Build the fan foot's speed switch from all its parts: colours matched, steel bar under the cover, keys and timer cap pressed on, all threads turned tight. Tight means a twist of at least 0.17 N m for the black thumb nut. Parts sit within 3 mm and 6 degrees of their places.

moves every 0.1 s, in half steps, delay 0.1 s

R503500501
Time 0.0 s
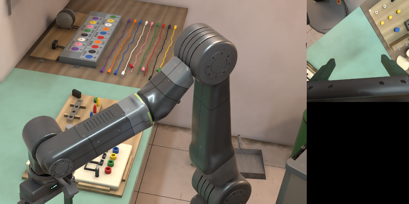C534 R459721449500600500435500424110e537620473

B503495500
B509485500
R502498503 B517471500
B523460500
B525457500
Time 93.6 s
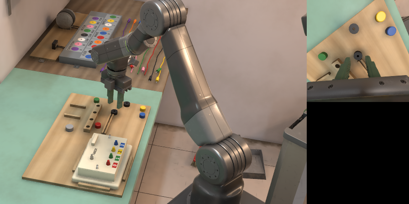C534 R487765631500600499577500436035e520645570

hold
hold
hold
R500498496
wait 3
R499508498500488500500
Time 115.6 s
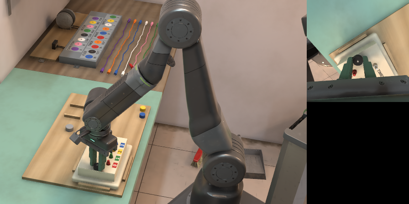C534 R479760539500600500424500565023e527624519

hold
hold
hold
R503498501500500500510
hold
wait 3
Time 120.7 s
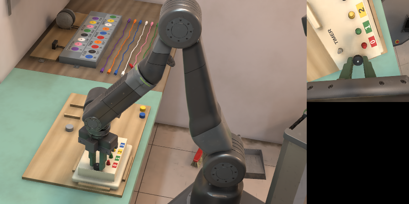C534 R479760539500600500576500435023e527625518

R500500500500614500500
R500500500500614500500
R500500500500612500500
R500498500500612500500
R500498500500614500500
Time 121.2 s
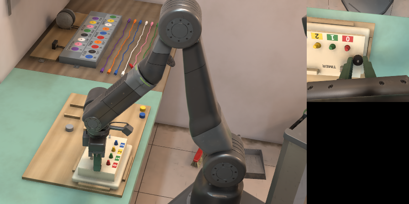C534 R479760539500600500489500401023e527625519

R500498500500614500500
R500498500500612500500
R501498502500612500500
R501498502500614500500
R501498502500614500500
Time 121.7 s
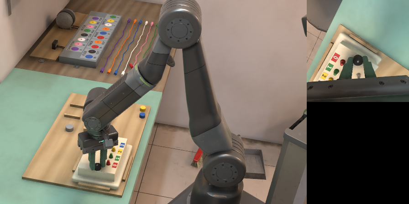C534 R479760539500600500408500462023e527625519

R501498502500612500500
R501498502500612500500
R501498502502614499500
R503498501502588499500
R503498501500544500500
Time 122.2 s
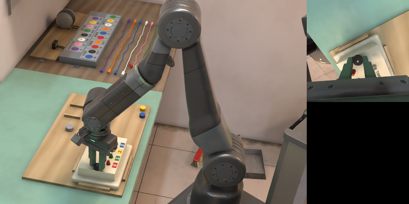C534 R479760539501600500420500560024e527625519

hold
hold
R502498499500502500511
hold
hold
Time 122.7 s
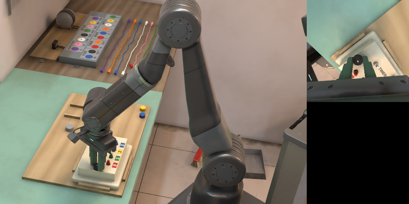C534 R479760539500600500427500568025e527625519

hold
R501496502
R501476502
R503452505
R505434522501494502500
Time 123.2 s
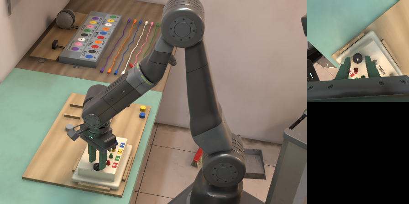C534 R479756539500600500428500569035e529624518

R510432547500484500500
R518458577500468500500
R519490599500452500500
R521512607500440500500
R522522609500434500500
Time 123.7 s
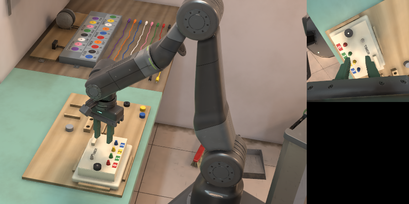C534 R483746557500600499411500545035e539621523

R523526611502432499500
R520526610503432501500
R522524609503432501500
R522524609502432499500
R522524609500432500500
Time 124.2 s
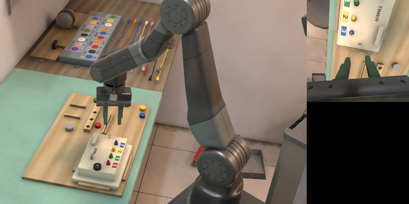C534 R488752588500600500401500483035e531626538

R522526609500432500500
R522524609503432501500
R521524607503432501500
R523524606502432499500
R523524606502434499500
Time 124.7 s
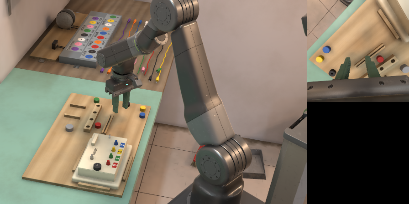C534 R493759618500600499431499427035e527635558

R522522605500436500500
R520520601501442502500
R517516580503460501500
R511510553502478499500
R505504525502490499500
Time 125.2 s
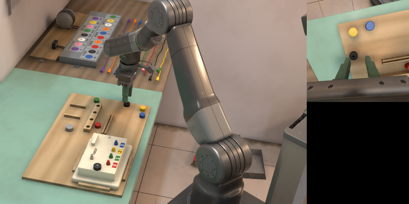C534 R499765645500600499475499403035e525648578

hold
hold
hold
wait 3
R500498496
hold
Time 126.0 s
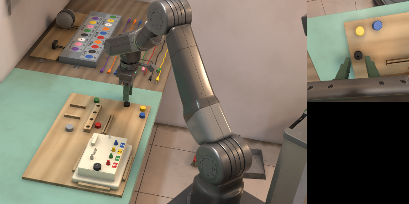C534 R499765646500600500476500403035e525648579

hold
R499498498
hold
R501500497500496500500
R501502497500490500500
R500502500500472500500
R500502500500446500500
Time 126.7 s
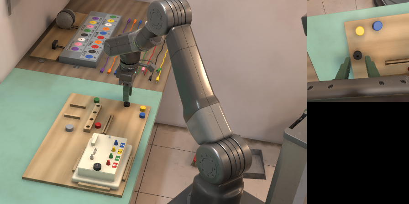C534 R498765645500600500480500402035e525648578

R501500497501430502500
R501500497501424502500
R501498497500422500500
R499500498500420500500
R499500498500420500500
